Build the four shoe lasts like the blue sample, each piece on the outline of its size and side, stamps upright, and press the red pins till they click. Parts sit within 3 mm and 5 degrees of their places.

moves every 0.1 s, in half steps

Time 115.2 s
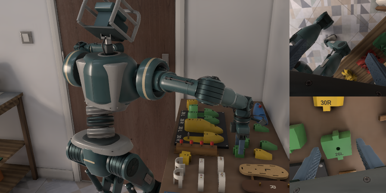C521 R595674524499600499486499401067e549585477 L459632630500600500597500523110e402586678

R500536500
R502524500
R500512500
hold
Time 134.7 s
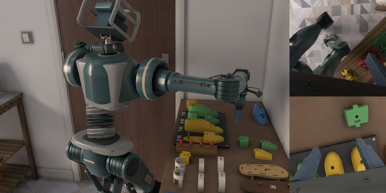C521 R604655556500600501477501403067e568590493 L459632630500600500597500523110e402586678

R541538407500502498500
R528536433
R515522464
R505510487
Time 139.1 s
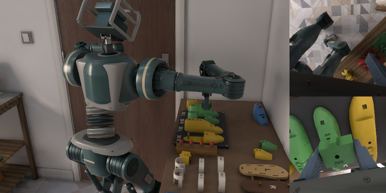C521 R572652597500600500477500403054e582598521 L459632630500600500597500523110e402586678

R464522553500500502500
R483534524
R493534506
R498524500
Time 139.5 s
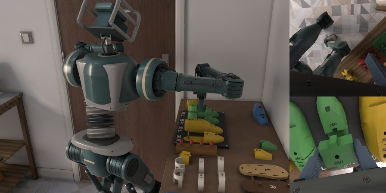C521 R569658602499600500477500403054e584601529 L459632630500600500597500523110e402586678

R500512500
hold
hold
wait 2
R502504500
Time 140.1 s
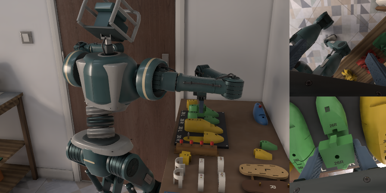C521 R569659602499600500477500403054e584602529 L459632630500600500597500523110e402586678

R502508500500500498500
R500514498
R498518498
R498522500
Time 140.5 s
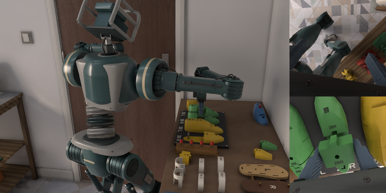C521 R569663602500600500477500403054e584602529 L459632630500600500597500523110e402586678

R498524500
R496522501
R498520500
R498518500
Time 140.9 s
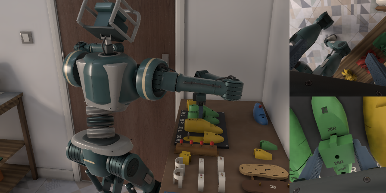C521 R568667602500600500477500403054e584604530 L459632630500600500597500523110e402586678

R500518500
R500520500
R500526500
R500528500
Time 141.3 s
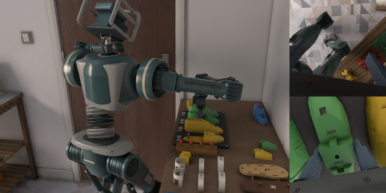C521 R568672602500600500477500403054e584605530 L459632630500600500597500523110e402586678

R500526500
R500520500
R500516500
hold
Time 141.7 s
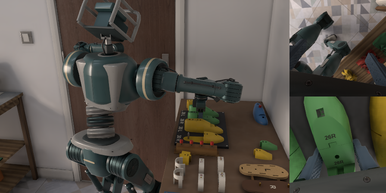C521 R568676602500600500477500403054e584607531 L459632630500600500597500523110e402586678

R500502500
hold
hold
R500502500500500500510
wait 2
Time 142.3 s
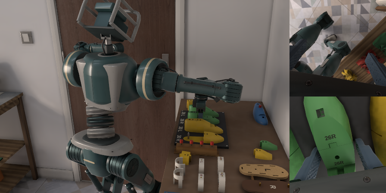C521 R568676602500600499477499403064e584607531 L459632630500600500597500523110e402586678

R500500500
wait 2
R500488500
R500470500
R500438500
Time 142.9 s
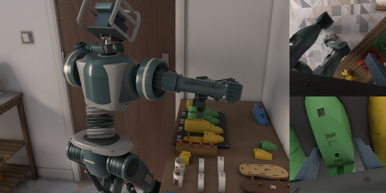C521 R568674602500600500477500403064e584606531 L459632630500600500597500523110e402586678

R502412500
R505406495
R512418487500500500495
R532448469
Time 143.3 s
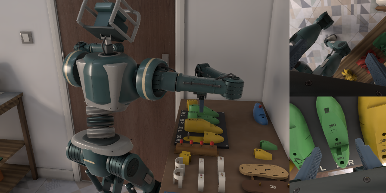C521 R569656601500600500477500403060e584601528 L459632630500600500597500523110e402586678

R556476447498502500500
R576494426
R588500414500502500500
R591502411502502500500
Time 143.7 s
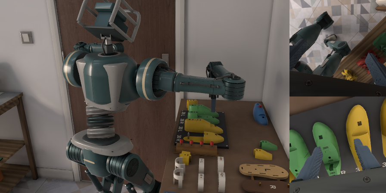C521 R584653587500600499476500403059e580597513 L459632630500600500597500523110e402586678

R591502409500504500500
R591500411
R593500408
R593500408500502500500
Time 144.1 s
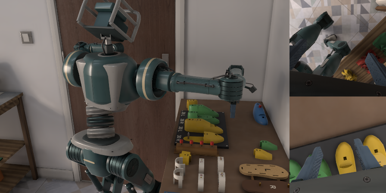C521 R602653568500600500474500403059e573592500 L459632630500600500597500523110e402586678

R593500408e481494469
R591506411500502498500
R588514414500502498500
R583528419
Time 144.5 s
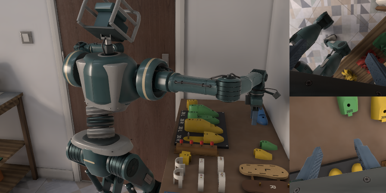C521 R621654549500600500473500404059e570590496 L459632630500600500597500523110e402586678

R574538427500502500500
R549534453
R527524474
R510510492500500498500
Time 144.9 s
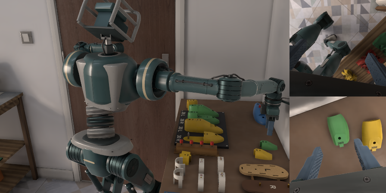C521 R632660537500600500472500404059e571591497 L459632630500600500597500523110e402586678

hold
hold
hold
hold
R496510499
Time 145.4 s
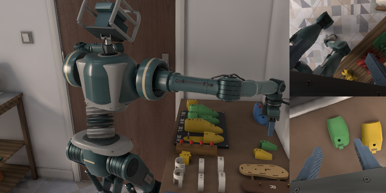C521 R633660537500600500472500404059e571591497 L459632630500600500597500523110e402586678

R491522498498500500500
R493528497
R496530501
R498538500
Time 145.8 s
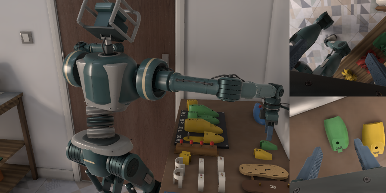C521 R631666537500600499472499404059e572591498 L459632630500600500597500523110e402586678

R500548500
R500552500
R500546500
R500534500
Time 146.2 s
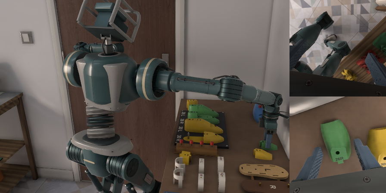C521 R631676536500600499472499404059e573593500 L459632630500600500597500523110e402586678

R500524500
R500512500
hold
hold
R500500500500502500475
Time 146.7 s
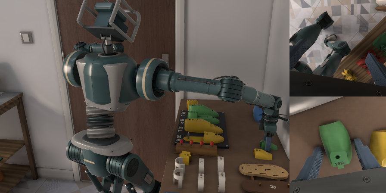C521 R631679536500600499472499404059e574594501 L459632630500600500597500523110e402586678

hold
R500500500500500500500
hold
hold
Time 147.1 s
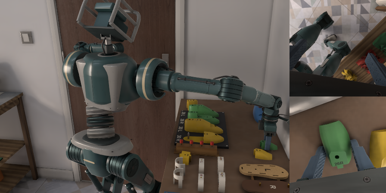C521 R631678536500600499471499404047e574594501 L459632630500600500597500523110e402586678

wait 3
R500488500
R500470500
R502436500
R500410502
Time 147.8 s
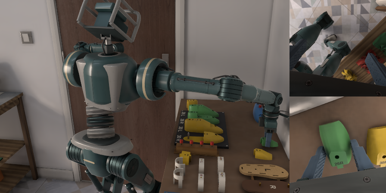C521 R631672536500600499471499404047e573592499 L459632630500600500597500523110e402586678

R495398505
R486404513e490496482
R466432534
R443466559500498502500
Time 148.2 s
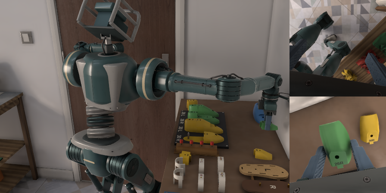C521 R628653540500600499471499404047e570590495 L459632630500600500597500523110e402586678

R423488578
R415496588500498500500
R410500593500496500500
R408502595
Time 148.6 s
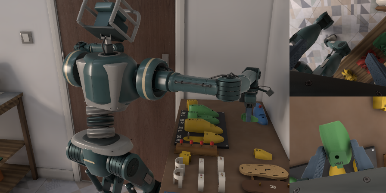C521 R611652558501600499473499404047e571590497 L459632630500600500597500523110e402586678

R408500597
R410500595502498502500
R410500593
R408500594500498500500
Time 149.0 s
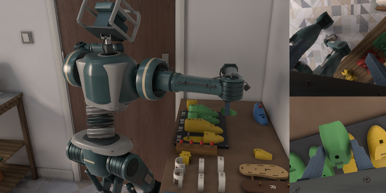C521 R592652578500600500475500403047e577594506 L459632630500600500597500523110e402586678

R410500593500498500500
R410500593e533518587
R421502580502498500500e524514585
R440508562502498500500
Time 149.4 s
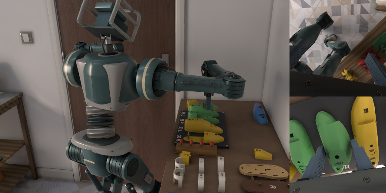C521 R575652597501600500476500403047e583598523 L459632630500600500597500523110e402586678

R463526537
R483536518
R495532505
R498520500
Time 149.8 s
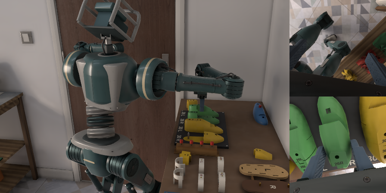C521 R569658602500600500476500403047e584601529 L459632630500600500597500523110e402586678

R502508500
hold
hold
R500500500
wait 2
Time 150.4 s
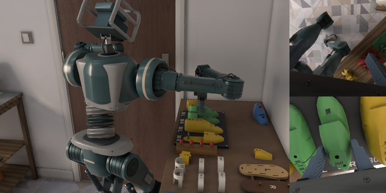C521 R570659602500600500476500403047e584602529 L459632630500600500597500523110e402586678

R500502498500498500500
R501504496502496500500
R501506496
R502508498
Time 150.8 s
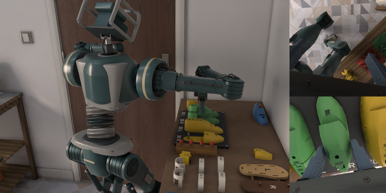C521 R570660601500600501478501402047e584602528 L459632630500600500597500523110e402586678

R500512500
R500516502
R498520502
R498522500
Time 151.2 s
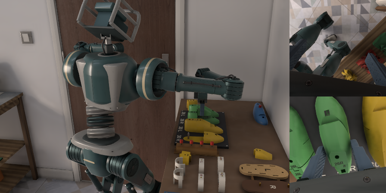C521 R570664601500600501478501402047e584602528 L459632630500600500597500523110e402586678

R496522501
R498520500
R500516500
R500512500
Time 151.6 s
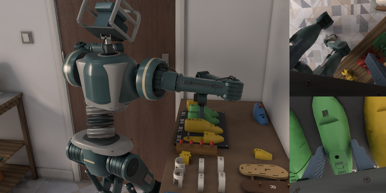C521 R569668601500600501478501402047e584604529 L459632630500600500597500523110e402586678

hold
hold
R500500500
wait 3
R500500500500500500510
hold
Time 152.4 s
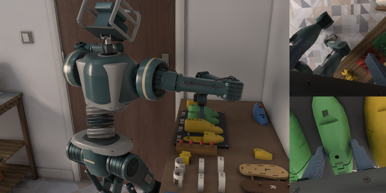C521 R569668601501600501478501402048e584604529 L459632630500600500597500523110e402586678

hold
hold
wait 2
R500488500
R500472500
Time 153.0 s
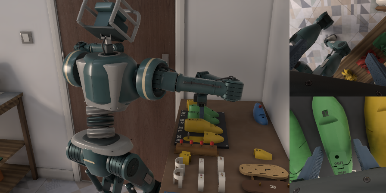C521 R569667601500600501478501402057e584604529 L459632630500600500597500523110e402586678

R498444502
R497428507500498500508
R494438530500494500500
R490464559498490500500
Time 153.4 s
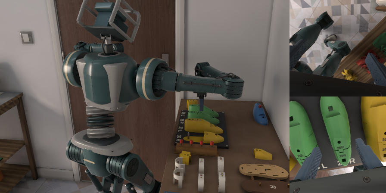C521 R569655604501600502480502402065e584601531 L459632630500600500597500523110e402586678

R485486593498486500500
R482496614498482500500
R478500625500480500500
R478502627500478500500
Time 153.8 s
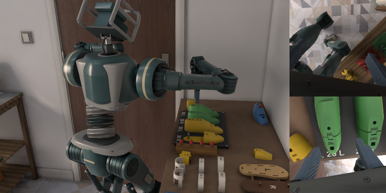C521 R566653626500600500492500400065e584604554 L459632630500600500597500523110e402586678

R480506625500480500500
R481512619500482500500
R485526591502486500500
R491536561502490500500
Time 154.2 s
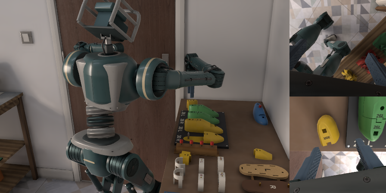C521 R562656650499600499504499400065e576605577 L459632630500600500597500523110e402586678

R498536529
R501524512
hold
R500504500
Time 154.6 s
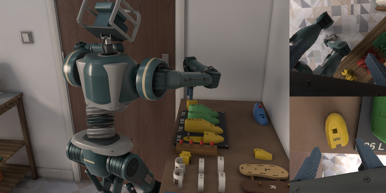C521 R562661654500600500507500400065e574608581 L459632630500600500597500523110e402586678

hold
hold
hold
R504512499
R506526501
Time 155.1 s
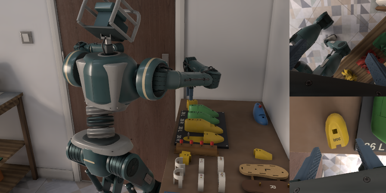C521 R562662654500600500507500400065e574608580 L459632630500600500597500523110e402586678

R506546501500500498500
R502556502
R500558500
R498552500
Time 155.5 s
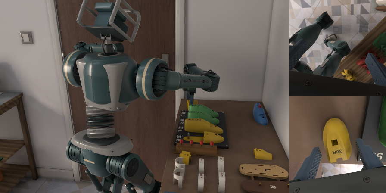C521 R563672654500600500507500400065e573612581 L459632630500600500597500523110e402586678

R500542500
R500528500
R500514500
hold
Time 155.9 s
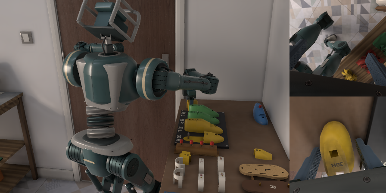C521 R562679654500600500507500400065e572615581 L459632630500600500597500523110e402586678

hold
R500500500500500500474
hold
hold
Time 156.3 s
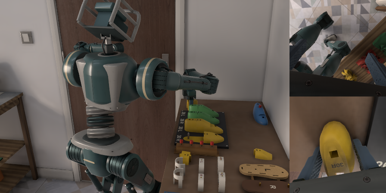C521 R562679654500600500507500400053e572615581 L459632630500600500597500523110e402586678

hold
hold
hold
R500486500
R500468500
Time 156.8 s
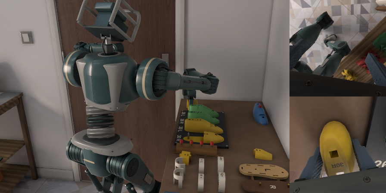C521 R563677654501600500507500400052e572615581 L459632630500600500597500523110e402586678

R500436500
R500408498
R500392500
R500394498500506500500
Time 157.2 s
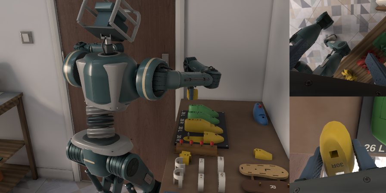C521 R562659654501600500506500400052e574608580 L459632630500600500597500523110e402586678

R502418489500522500500
R502446479500542500500
R502476469498564500500
R502492463500580500500
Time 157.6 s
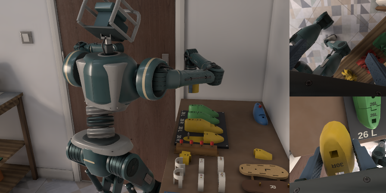C521 R563649649501600500471500404052e576603577 L459632630500600500597500523110e402586678

R503502458500586500500
R505502458500588500500
R504500462500584502500
R503500467500574500500e512496471
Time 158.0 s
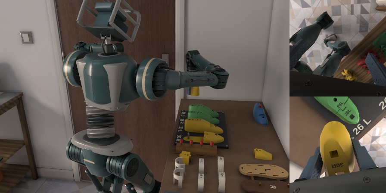C521 R563649640500600501422501438052e580604570 L459632630500600500597500523110e402586678

R501500475498550500500
R501498487498528500500
hold
R500500498500504500500
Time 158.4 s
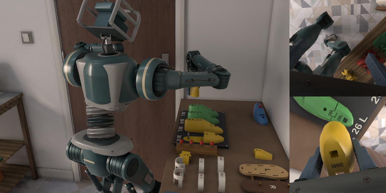C521 R564649638500600500412500453052e581604567 L459632630500600500597500523110e402586678

hold
hold
B500500499
B499502492
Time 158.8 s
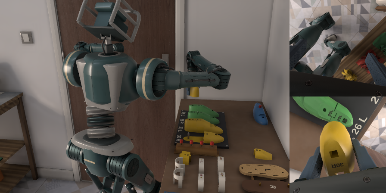C521 R564649637500600500411500454052e581604566 L459632630500600500597500523110e402586678

B496506480
B493511465
B491515450
B490518439
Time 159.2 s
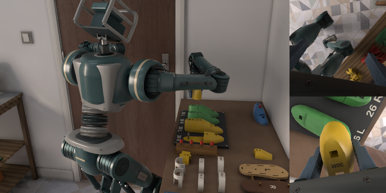C521 R566649625500600500407500464052e576604555 L462632629500600500599500512110e409586683

B488521430
B487522426
R498498500 B487523425
B488522426
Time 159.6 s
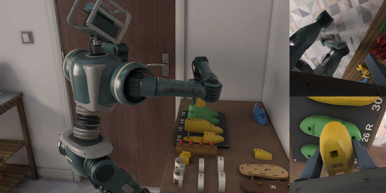C521 R566649600500600500401500485052e562604530 L465632626500600500600500490110e425586690

B489521429
B490519438
B491516449
B493511461
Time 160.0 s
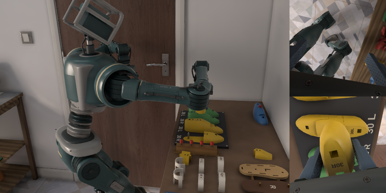C521 R563649580500600500400500502052e545604511 L468632624500600500596500473110e440586694

B496507475
hold
hold
hold
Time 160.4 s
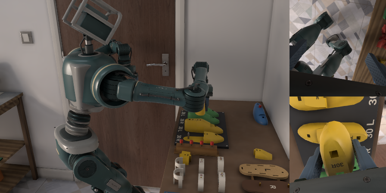C521 R562649577500600500400500505052e541604507 L468632623500600500596500471110e444586694

hold
hold
hold
R500500498500506500500
R496500493500516500500
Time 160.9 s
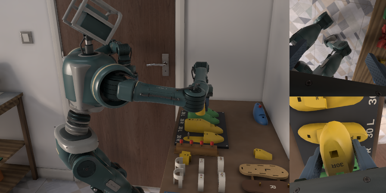C521 R562649577500600500400500508052e541604507 L468632623500600500596500471110e443586694

R493502485500538500500
R489504476500558500500
R485506468500574500500
R482506465500584500500
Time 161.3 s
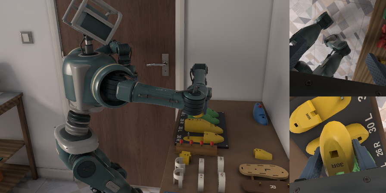C521 R559650572501600500413501550052e539605502 L468632623500600500596500471110e443586694

R482506465498588502500
R482506465498588502500
R482506465500590500500
R480506465500588500500
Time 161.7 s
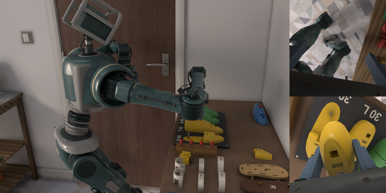C521 R555651564501600500460500592052e537606494 L468632623500600500596500471110e443586694

R482506465500588500500
R483508467498582502500
R486516472498568500500
R490526482500548500500
